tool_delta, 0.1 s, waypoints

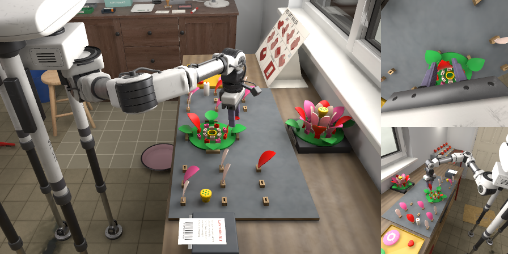R 135 625 932, 7 100 -3, -41 1 -91, 36. Base. Camera 733, -2 57 82, 100 3 0

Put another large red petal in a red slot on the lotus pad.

R494501508500500500497 B500501500
